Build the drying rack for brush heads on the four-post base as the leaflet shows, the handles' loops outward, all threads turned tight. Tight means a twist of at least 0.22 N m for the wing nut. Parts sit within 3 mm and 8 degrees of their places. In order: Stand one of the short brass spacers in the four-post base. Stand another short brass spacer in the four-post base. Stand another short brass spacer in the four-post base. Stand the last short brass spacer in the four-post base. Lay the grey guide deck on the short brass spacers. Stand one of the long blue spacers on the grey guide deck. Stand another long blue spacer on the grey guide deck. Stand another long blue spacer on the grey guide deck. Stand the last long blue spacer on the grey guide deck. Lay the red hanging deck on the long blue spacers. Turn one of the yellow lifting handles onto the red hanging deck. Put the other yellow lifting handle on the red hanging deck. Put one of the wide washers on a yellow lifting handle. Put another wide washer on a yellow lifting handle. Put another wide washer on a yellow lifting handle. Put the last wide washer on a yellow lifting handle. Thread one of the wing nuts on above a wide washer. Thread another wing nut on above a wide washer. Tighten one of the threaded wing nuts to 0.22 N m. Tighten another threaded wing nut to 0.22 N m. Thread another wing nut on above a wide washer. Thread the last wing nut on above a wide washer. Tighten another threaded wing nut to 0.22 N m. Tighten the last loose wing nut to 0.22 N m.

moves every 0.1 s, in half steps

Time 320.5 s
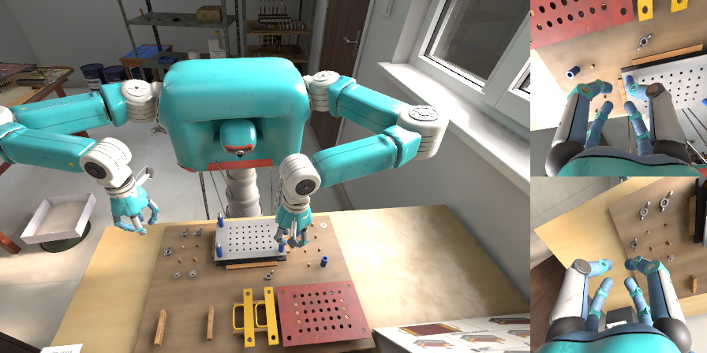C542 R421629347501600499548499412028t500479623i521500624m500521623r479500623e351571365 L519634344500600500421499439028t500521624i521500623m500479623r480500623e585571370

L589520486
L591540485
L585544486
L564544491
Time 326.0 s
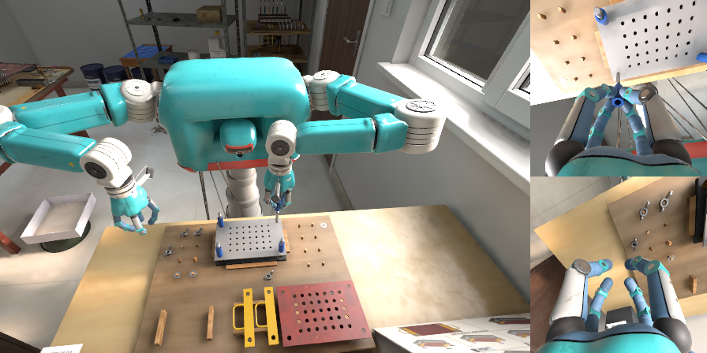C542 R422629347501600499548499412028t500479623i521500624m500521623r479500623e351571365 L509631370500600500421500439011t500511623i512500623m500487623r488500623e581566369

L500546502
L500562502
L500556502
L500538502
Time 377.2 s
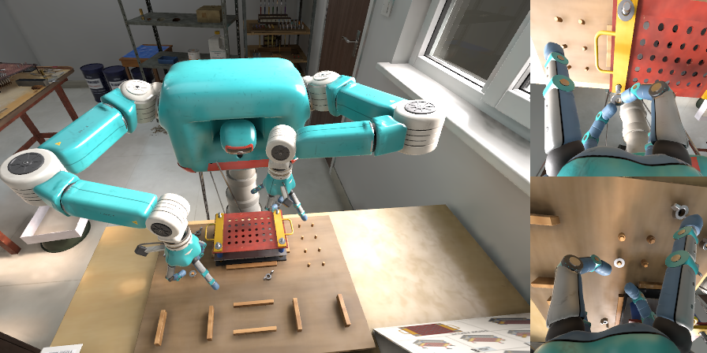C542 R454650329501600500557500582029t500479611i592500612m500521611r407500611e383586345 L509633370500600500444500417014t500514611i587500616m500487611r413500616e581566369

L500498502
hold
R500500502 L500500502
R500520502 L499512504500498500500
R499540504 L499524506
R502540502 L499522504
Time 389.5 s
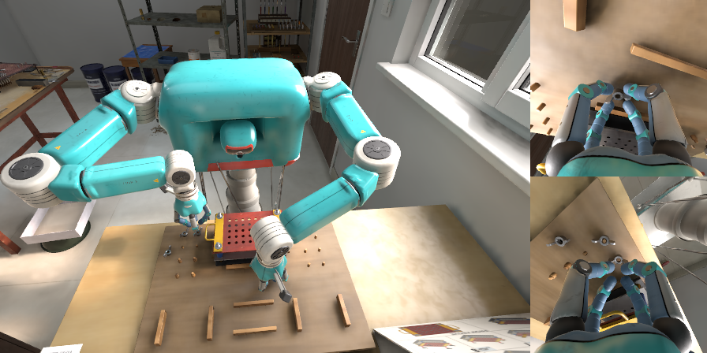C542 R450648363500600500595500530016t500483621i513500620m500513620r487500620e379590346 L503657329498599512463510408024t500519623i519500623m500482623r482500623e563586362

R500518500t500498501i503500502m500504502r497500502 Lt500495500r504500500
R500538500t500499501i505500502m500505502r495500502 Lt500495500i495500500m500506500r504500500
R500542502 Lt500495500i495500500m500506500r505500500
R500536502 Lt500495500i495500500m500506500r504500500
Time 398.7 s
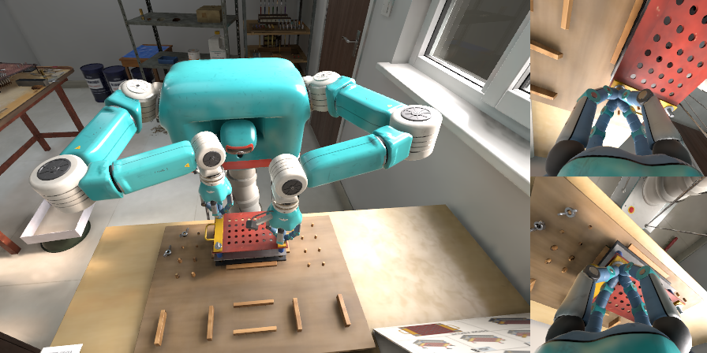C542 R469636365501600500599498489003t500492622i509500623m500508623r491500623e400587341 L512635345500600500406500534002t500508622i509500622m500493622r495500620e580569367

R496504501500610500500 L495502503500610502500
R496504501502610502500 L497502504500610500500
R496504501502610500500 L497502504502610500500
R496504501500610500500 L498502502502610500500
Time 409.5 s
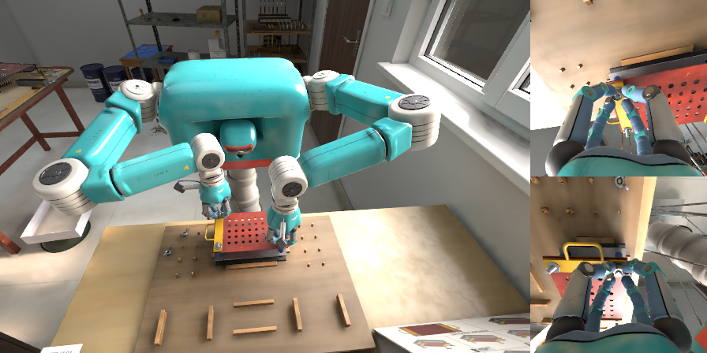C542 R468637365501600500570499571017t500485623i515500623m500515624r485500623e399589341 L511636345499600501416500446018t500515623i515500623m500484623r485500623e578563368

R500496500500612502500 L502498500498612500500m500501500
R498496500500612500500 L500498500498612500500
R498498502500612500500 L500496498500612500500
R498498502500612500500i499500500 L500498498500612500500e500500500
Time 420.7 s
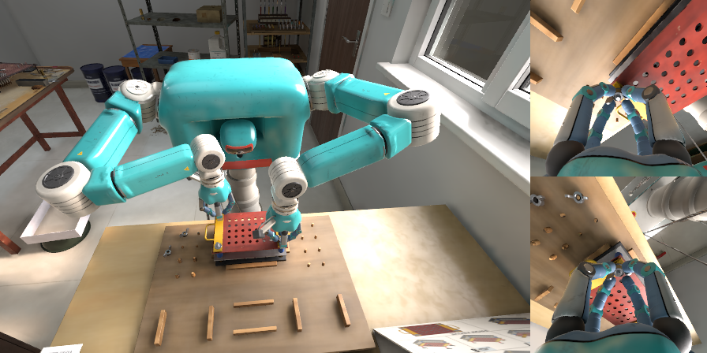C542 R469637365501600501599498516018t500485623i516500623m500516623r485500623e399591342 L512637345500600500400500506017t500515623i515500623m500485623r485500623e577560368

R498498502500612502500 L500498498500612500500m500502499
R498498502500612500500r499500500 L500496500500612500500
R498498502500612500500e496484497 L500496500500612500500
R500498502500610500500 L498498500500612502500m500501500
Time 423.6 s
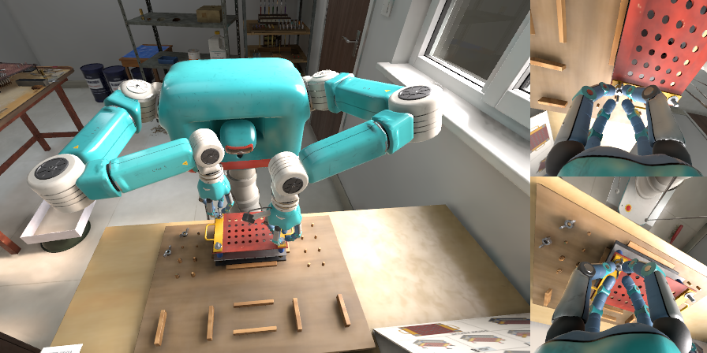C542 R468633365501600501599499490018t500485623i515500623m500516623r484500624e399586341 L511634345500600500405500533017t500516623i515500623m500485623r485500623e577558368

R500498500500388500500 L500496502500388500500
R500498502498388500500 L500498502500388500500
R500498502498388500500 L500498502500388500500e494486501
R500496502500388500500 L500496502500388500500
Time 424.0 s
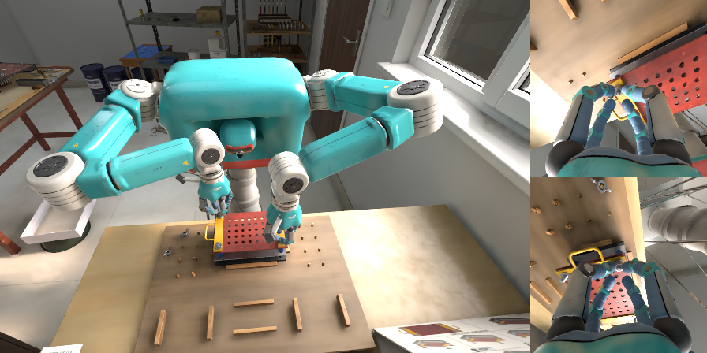C542 R468633365501600500574499567018t500485623i515500623m500516623r484500624e399584341 L512634345500600500413500452017t500516623i515500623m500485623r485500623e576555369

R500496502500390500500 L500496502500388500500
R500498502500390498500 L500498502500388500500e493482503
R500498502500388498500 L500498500500390500500
R500498502500388500500 L498496502500388500500
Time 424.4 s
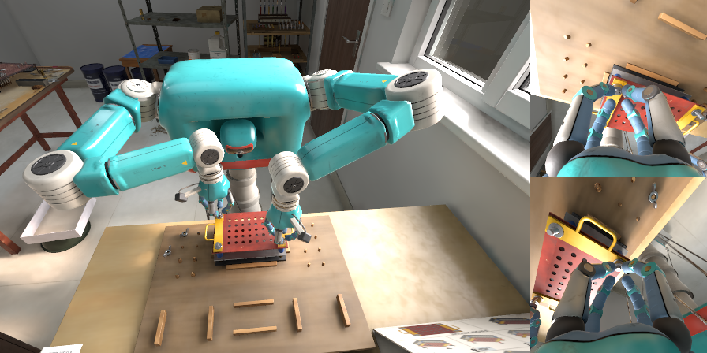C542 R468633365502600501501499600018t500485623i515500623m500516623r484500624e399583341 L511634345500600500477500403017t500516623i515500623m500485623r485500623e574551369

R500496502500388500500 L500496502500388500500
R500496502500388500500 L500498502500388500500
R500498502500388500500 L498498502500390500500e486480502
R500500502500396500500 L500498502500398500500
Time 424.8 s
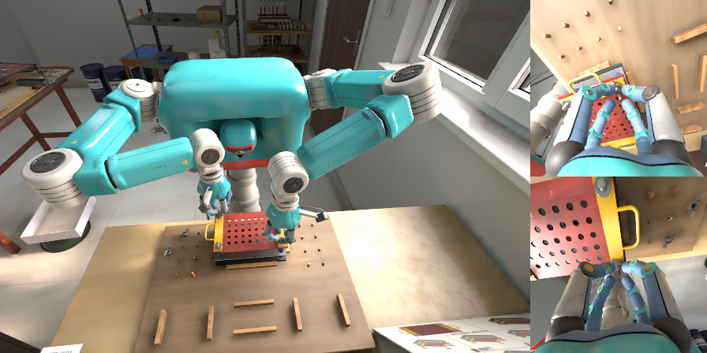C542 R468633365501600501426500567018t500485623i515500623m500516623r484500624e399582341 L511634345500600500557500418017t500516623i515500623m500485623r485500623e572548370

R500512502500436498500 L500512502500436500500
R500524502500478498500 L500524502500476500500
R500518500 L500518500
hold
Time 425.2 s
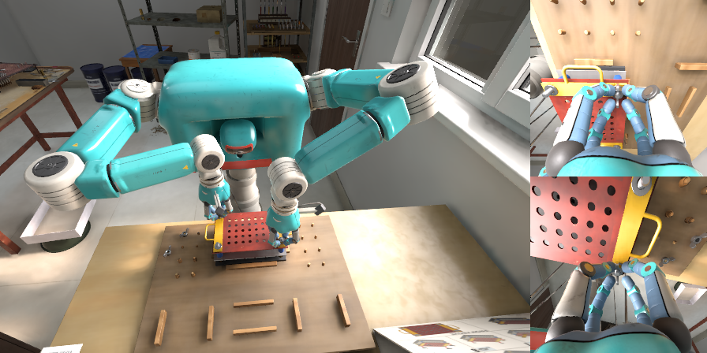C542 R468637365501600501410501544018t500485623i515500623m500516623r484500624e399584341 L511637345500600500578500438017t500516623i515500623m500485623r485500623e571548369

hold
hold
R500498502498544500500t500504500i496500500m500495500r505500500 L499498504500544500500t500495500i495500500m500504500r504500500
R502498502498586502500t500505500m500494500r506500500 L501498506500588500500t500494500i499500500
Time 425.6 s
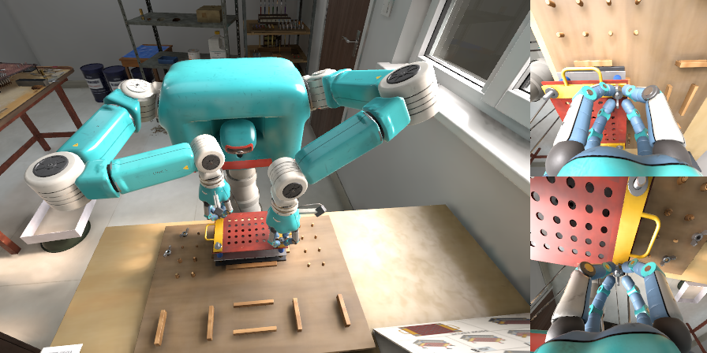C542 R468637365502600500416501555017t500486623i515500623m500515624r485500624e399584341 L511637345500600500570500428016t500515624i515500623m500485623r485500623e571549369

R501496504500602502500t500503500i495500500r506500499 L501498504500602500500m500505500r505500500
R500496502500604500500t500500499i495500500m500499499 L500498502500602500500t500500499m500505500r500500499e506510499
R498498502500604500500t500499499i495500500r501500499 L500498502500604498500t500497499i497500499m500501500r502500499
R500498502500606500500t500512494i487500493m500483491r515500492 L500498502500606500500t500491496i489500495m500508495r509500495
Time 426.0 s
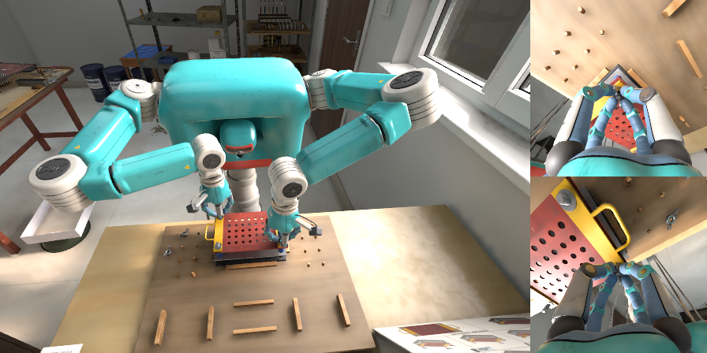C542 R469637365501600500478500598015t500486624i511500624m500514624r488500624e400586341 L511637345500600500500500400011t500513624i515500624m500489624r486500623e573552368

R500498500500604500500t500518491i480500486m500476486r522500486 L500498502500604500500
R500498500500604500500t500514493i485500490m500481490r517500490 L500498502498604500500t500492496
R500500502500604500500t500511494i485500490m500483490r517500490 L500498502500604500500r508500496
R500500502500606500500t500510494i484500489m500482489r518500489 L500498502500604500500t500496498i490500495m500508496r509500496e504510499
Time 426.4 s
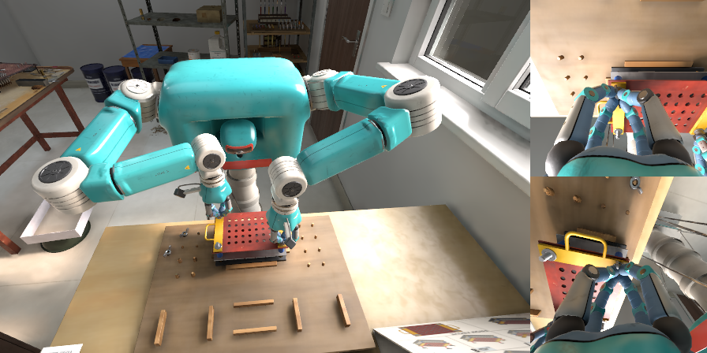C542 R469637365501600500553499585004t500492621i509500623m500509622r491500622e400588341 L512637345500600500430500429004t500507622i513500623m500490622r489500622e575555368

R498498502500604500500t500511494i482500488m500481488r519500488 L500498500500604500500t500495497i488500494m500509495r510500495
R498498502500604500500t500512493i481500487m500480487r520500487 L500498500500604500500t500494496i487500493m500511494
R500500502500604502500i480500486m500479486r521500486 L498498500500604500500t500493496i486500492m500512493r512500494
R500500502500604500500t500513492i479500485m500478485r522500485 L498498500500604500500t500492496i485500492m500513493r513500493
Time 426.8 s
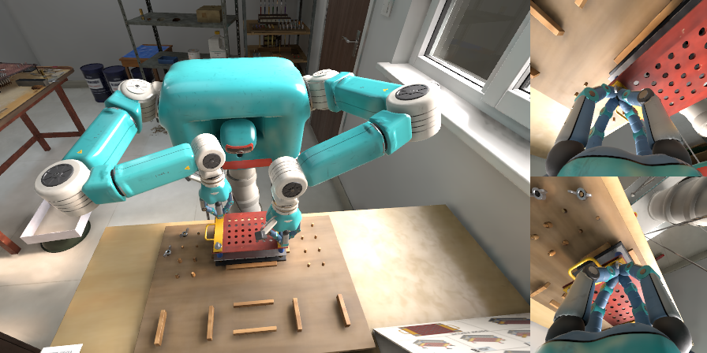C542 R469637365501600500597499523003t500492622i509500623m500509622r491500623e400590341 L512637345500600500400500499004t500507622i512500623m500490622r490500622e576558368

R498498502500604500500t500514491i478500484m500477484r523500484 L498498500500604502500t500491495i484500491m500515491r514500492e504506501
R500498502500604500500t500515490i477500482m500476482r525500482 L498498500500604502500t500490494i483500490m500516490r515500491
R500498502500604500500i476500481m500475481r526500481 L498498502500606500500i482500489m500517489r516500490
R500498502500606500500t500516489i475500480m500474480r526500480 L496498501500606500500t500489493i481500488m500518488r517500489
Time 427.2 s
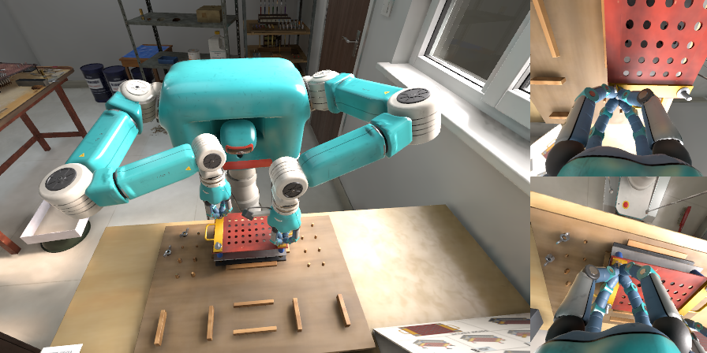C542 R469637365501600500586499448003t500492622i509500623m500509622r491500623e400593342 L512637345500600500428500569004t500507622i512500623m500490622r490500622e577559368

R500498502500606500500t500517488i474500479m500473479r527500479e498486498 L496498501500604502500t500488492i479500487m500519488r519500488
R500498502500606498500i473500478m500472478r528500478e496478497 L496498501500606502500t500487492i478500486m500520487r520500487
R500498502500606498500t500518487i472500477m500471477r529500476 L496498501500606502500t500486491i477500485m500521486r521500486
R500498502500602500500t500519486i471500475m500470475r530500475 L496498501500600500500t500485490i476500484m500522485r522500485
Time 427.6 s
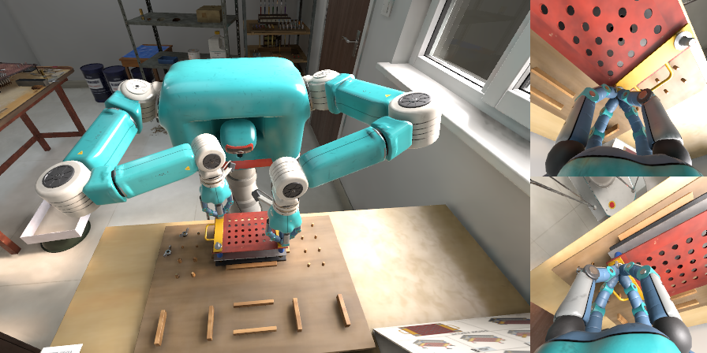C542 R469637365501600500526500403003t500492621i509500623m500509622r491500623e400591342 L512637345500600500497500600003t500507622i512500623m500490622r490500622e578562368

R500498502500572500500t500520486i470500475m500469475r531500474 L495498503500572500500i475500483m500523484r523500484
R500498502500540500500t500520485i469500473m500468473r532500473 L495498503500540500500t500484489i474500482m500524483r524500483
R500498502500524500500t500521485i469500472m500468472r533500472 L497498504500520500500t500483488i473500480m500525481r525500481
R500498500500518500500 L497498506500512500500
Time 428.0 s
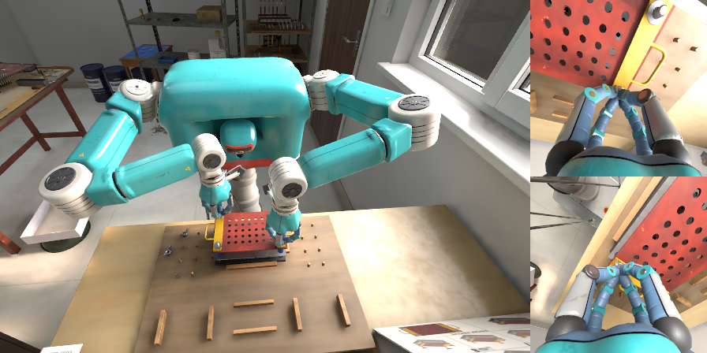C542 R469637365501600501491501400003t500493621i509500623m500509622r491500623e400592342 L512637345500600500532500595003t500507622i511500623m500490622r490500622e578563367

L497498506502510500500t500482486i471500478m500527479r527500479
R500498500498510500500 L499498506502508500500
Lt500480485i470500476m500529477r528500477
Li469500475m500530476r529500476
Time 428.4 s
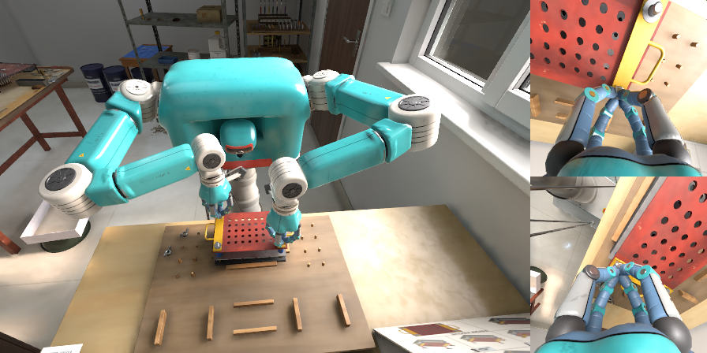C542 R469637365501600500485501401003t500493621i509500623m500509622r491500623e400593342 L512637345500600500536500593003t500507622i512500623m500490622r490500622e578563367

Lt500479484i468500474m500531475r530500475
Lt500478483i467500472m500531473r531500473
R500498500500506500500 L497498506500508500500
R498500500500530500500 L497498504500534500500e498496500
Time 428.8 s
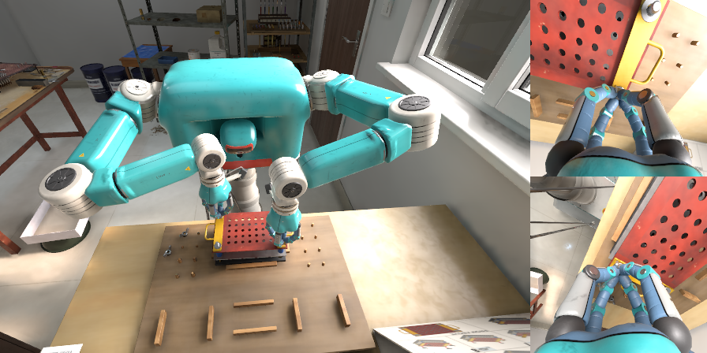C542 R469637365501600501480501402003t500493621i509500623m500509622r491500623e400593342 L512637345500600499540501592003t500507622i511500623m500490622r490500622e578563367

R498500502500554500500 L498498502502556500500
R498500502500550502500 L498498502502550500500
R498500502500534502500 L498498502500534500500
R498500502498520500500 L498498502500522500500
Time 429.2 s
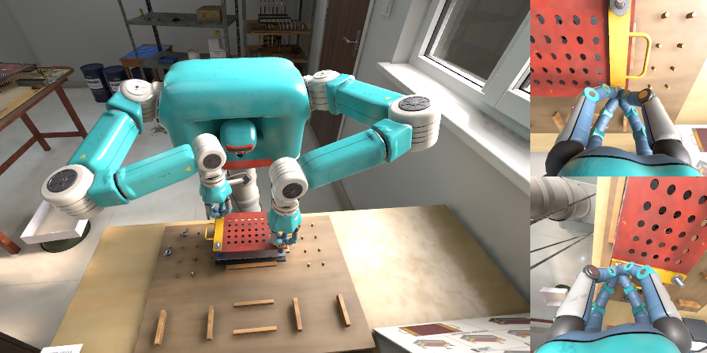C542 R469637365501600501452501412003t500493621i509500623m500509622r491500623e400594342 L512637345500600500565500576003t500507622i512500623m500490622r490500622e578563367

R498500502498512500500 L498498502500516500500
R498500500500510500500 L498498502500512500500
hold
R498500500500506500500 L498498502500506500500
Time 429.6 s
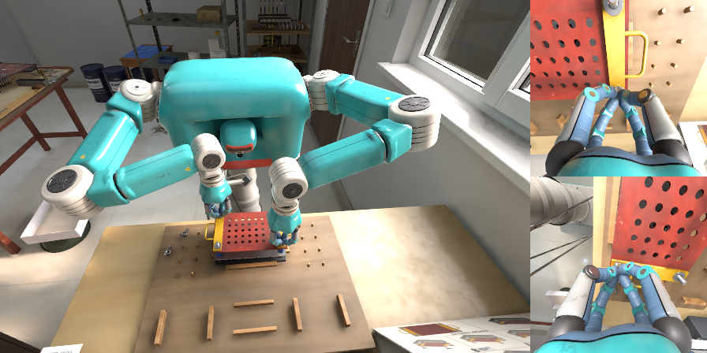C542 R469637365501600501448501414003t500493621i509500623m500509622r491500623e400594342 L512637345500600500568500573003t500507622i512500623m500490622r490500622e578563367

hold
hold
R498500502500506502500
R498500502500508502500
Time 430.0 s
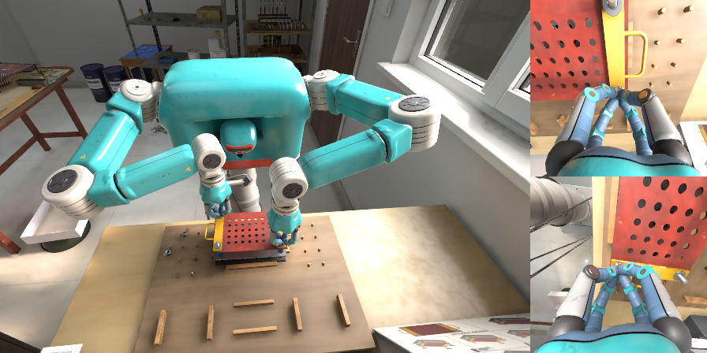C542 R469637365501600501447501415003t500493621i509500623m500509622r491500623e400594342 L512637345500600500569500573003t500507622i511500623m500490622r490500622e578563367

R497500504500508500500
R497500504500508500500t500521484i468500471m500467471r533500470
hold
hold
hold
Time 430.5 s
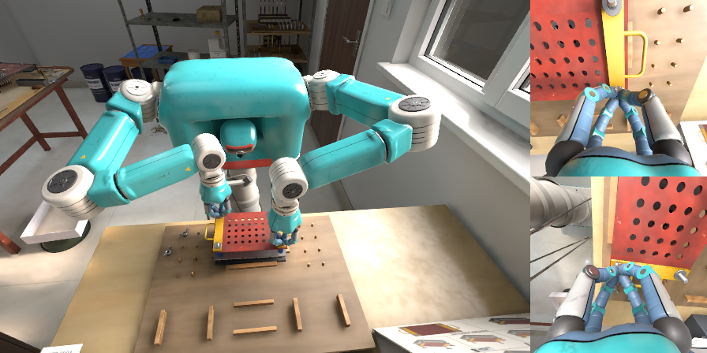C542 R469637365501600501446501416003t500493621i509500623m500509622r491500623e400594342 L512637345500600500569500572003t500507622i511500623m500490622r490500622e578563367

R498500502500508500500t500518486i471500475m500470475r530500474 Lt500481486i470500476m500529477r528500477
Rt500507494i484500488m500484488r516500488 L498496502t500492493i483500488m500515489r515500489
Rt500494500i502500498m500502498r497500498 Lt500507500i501500498m500497499r497500499
R497494504500506502500t500489502i509500500m500510500r490500500 L500492502t500512501i508500500m500490501r490500501
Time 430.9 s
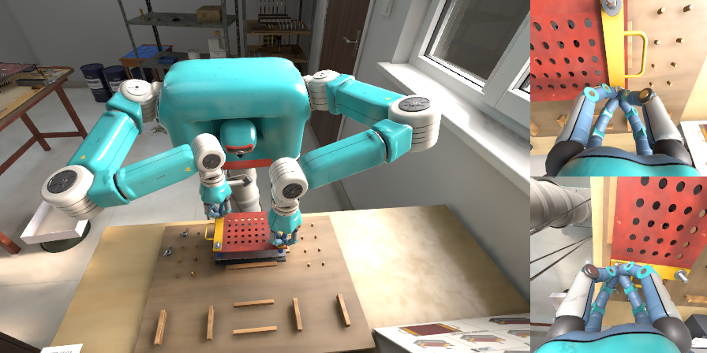C542 R469637365501600501445501417004t500492620i510500622m500509622r491500622e400594342 L512637345500600500569500572004t500508621i512500622m500490621r490500621e578563367

R495472503500500502500t500487503i511500501m500511501r489500501e503468494 L505472505500494500500t500514503i509500501m500488502r489500502
R492454503500488500500t500487504m500510502e491442491 L519456509500484500500t500510502i509500502r490500502
R462466497500470500500t500495501i504500501m500505501r496500501e458452498 L550460521500466500500t500503501m500496501r495500501
R430492494500454500500t500501500m500501500e422482511 L576474531500452500500i501500500r499500500
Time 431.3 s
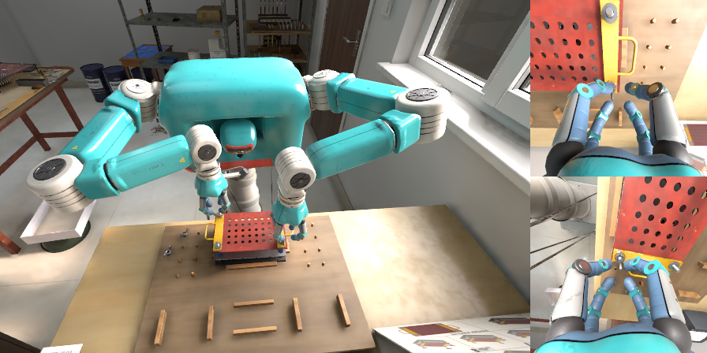C542 R465631365501600500454501411028t500479624i520500623m500520623r481500623e396586341 L517631347499600500559500581028t500521623i521500623m500480623r479500623e583559371

R418520492500446500500i499500500m500499500e408510523 L590484535500444500500i499500500r501500500
R420540493500442500500 L594490538500442500500
R426554494500444500500 L593496540502442500500
R430558494500446500500m500499500 L594498538502442498500e568486576
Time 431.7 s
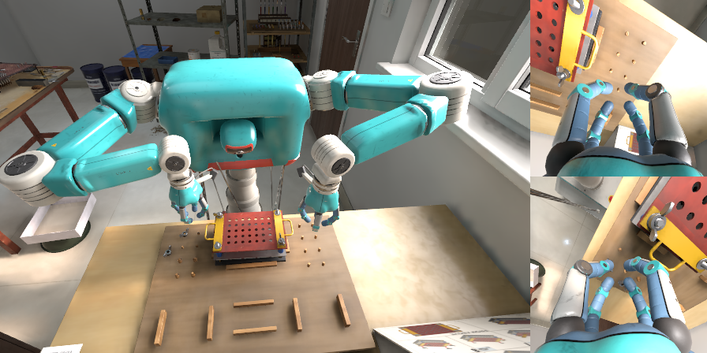C542 R447639363501600500494500400025t500481623i519500623m500519623r481500623e376589348 L537629354499600500520500598027t500520623i520500623m500480623r480500623e601556386

R448550497500458500500 L590498535500444498500
R468540499500470500500 L586500534500446500500
R488522500 L574502531500456500500
R498506500500496500500 L555502522500468500500
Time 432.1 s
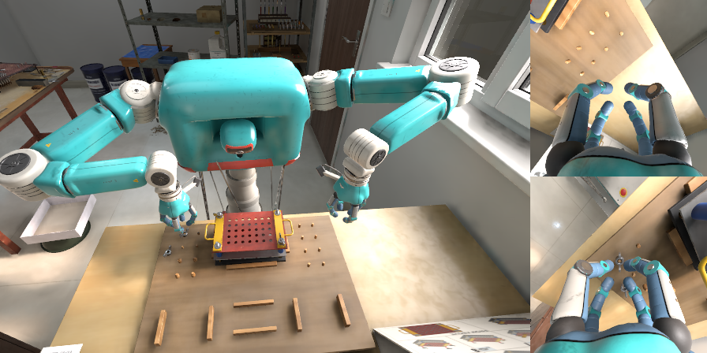C542 R440648362501600500517500401024t500482623i519500623m500519623r481500623e367592353 L555629361499600500481500598027t500520623i520500623m500480623r480500623e612555403

R498498500 L529498512500482498500
hold
hold
hold
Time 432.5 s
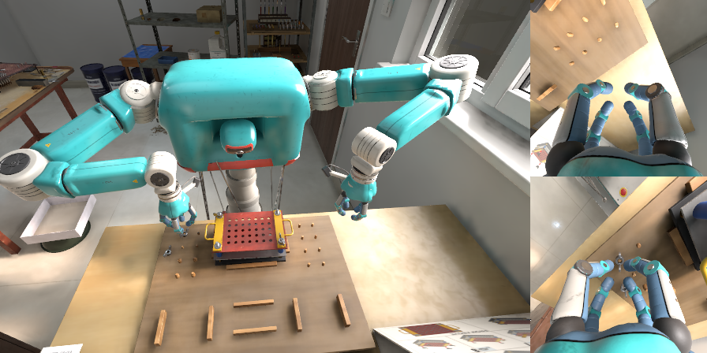C542 R439648362501600500517500402024t500482623i519500623m500519623r481500623e367592353 L559629363500600500473500596027t500520623i520500623m500480623r480500623e614555406

R500518500
R500538498
R500544498
R500536500
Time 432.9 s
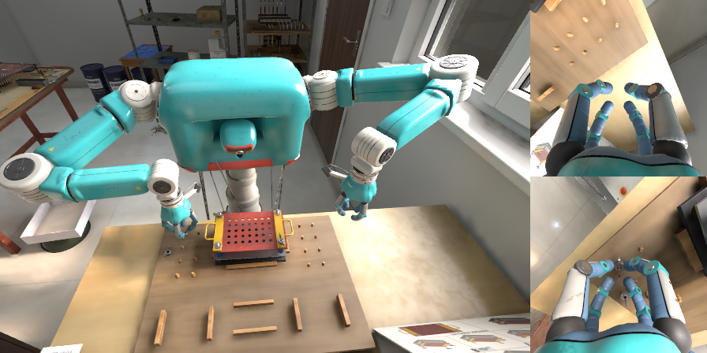C542 R439655362501600500517500402024t500482623i519500623m500519623r481500623e367597354 L559629363500600500473500596027t500520623i520500623m500480623r480500623e614555406

R500520502
hold
hold
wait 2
Rt500504500i496500500m500496500r504500500
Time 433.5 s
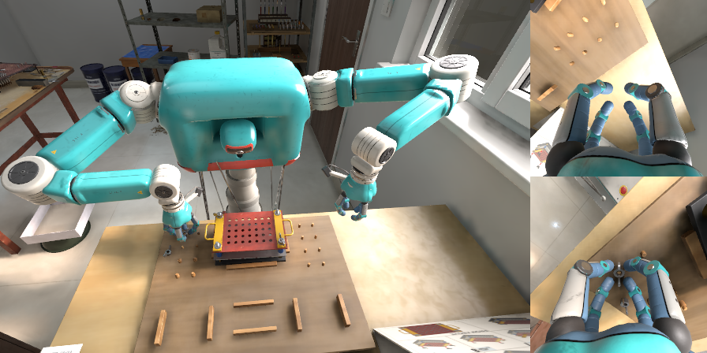C542 R439658362501600500517500402024t500482623i519500623m500519623r481500623e367598355 L559629363500600500473500596027t500520623i520500623m500480623r480500623e614555406

Rt500505500
Rt500505500i495500500m500495500r505500500
Rt500505500i495500500m500495500r505500500
Rt500505500i495500500m500495500r505500500
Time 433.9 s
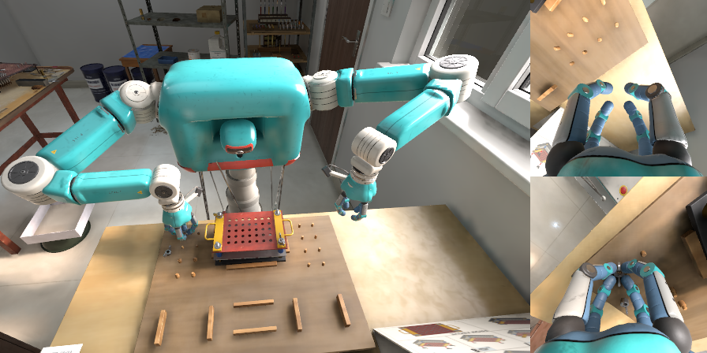C542 R439658362501600500517500402013t500488623i514500623m500514623r486500623e367598355 L559629363500600500473500596027t500520623i520500623m500480623r480500623e614555406

Rt500505500i495500500m500495500r505500500
Rt500500499i499500500m500500499r505500500
Rt500504498i494500497m500493497r506500497
R500496502t500507496i491500495m500490495r508500495
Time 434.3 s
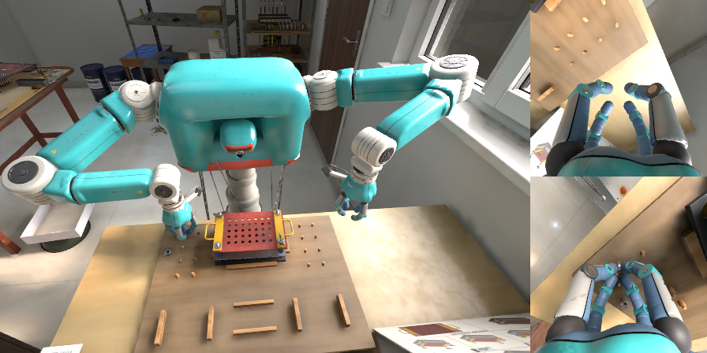C542 R439658362501600500517500402010t500489623i512500624m500512623r489500624e367598355 L559629363500600500473500596027t500520623i520500623m500480623r480500623e614555406

R500472502t500507497
R502444500500498500500
R516422502500490500500t500504498i492500496m500493496r507500496
R532410505500482500500i491500495m500491495r508500495
